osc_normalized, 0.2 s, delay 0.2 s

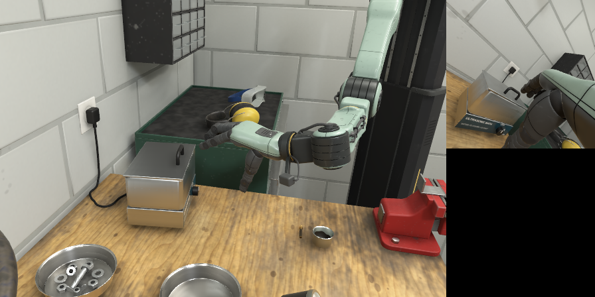R 721 92 1047, 17 -59 -79, 35 -71 61, 115, tips 19 -13 148, 27 125 149, 5 126 150, -16 126 145. Camera 1164 742 1440, -51 -76 -41, -84 54 3

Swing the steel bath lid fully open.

[0.040, -0.091, -0.087, 0.000, 0.000, 0.000, -1.00, 0.000, 0.000, 0.000, 0.000, 0.000, 0.000, 0.000, 0.000, 0.000, 0.000, 0.000, 0.000]
